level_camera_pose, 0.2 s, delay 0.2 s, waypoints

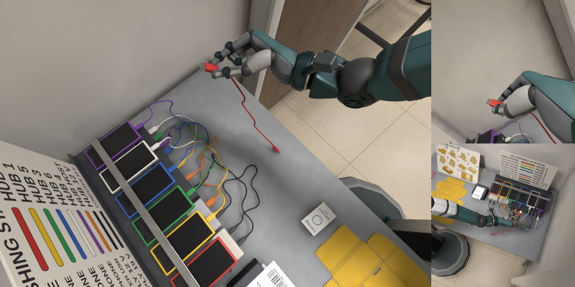R -14 354 265, -95 24 -21, -22 0 98, 3, tips 17 33 126, 16 57 126, 6 45 63. Base. Camera 719, -5 95 31, 100 5 0
R497588316405524479478500598003t500500500i500500500m500500500 B500500500

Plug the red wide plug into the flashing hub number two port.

R491588324405524480480500598000t504524491i504480491m500500502
